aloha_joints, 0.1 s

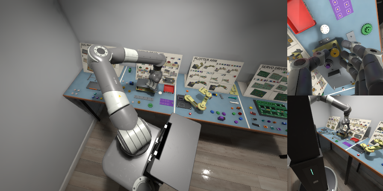R joints 29 67 -71 108 48 81 131, 154 -505 117, 1 4 -100, 22 97 4, 29, tips 0 -27 175, 30 25 178, 0 26 178, -30 25 178. Torso joints 867. Base. Head -64 56. Camera -29 93 874, 25 -50 -83, -90 -44 0
[0.514, 1.176, -1.244, 1.883, 0.845, 1.409, 2.278, 0.19, 0.000, -0.027, 0.175, 0.030, 0.025, 0.178, 0.000, 0.026, 0.178, -0.030, 0.025, 0.178, 0.867, 0.000, 0.000, 0.000, -1.117, 0.976]

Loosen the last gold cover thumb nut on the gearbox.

[0.507, 1.224, -1.283, 1.881, 0.875, 1.470, 2.499, 0.14, 0.000, -0.023, 0.176, 0.030, 0.020, 0.178, 0.000, 0.021, 0.178, -0.030, 0.021, 0.178, 0.867, 0.000, 0.000, 0.000, -1.117, 0.976]
